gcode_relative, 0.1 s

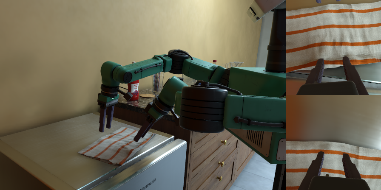R 532 -297 57, 11 -8 -99, -56 -83 0, 36. L 402 -209 54, 44 -30 -85, -56 -83 0, 36. Camera 498 581 387, -12 -97 -22, -99 12 4

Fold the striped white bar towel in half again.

T1 G91 G1 X0.9 Y-0.3 Z-9.9
T2 G91 G1 X2.2 Y-1.9 Z-8.7
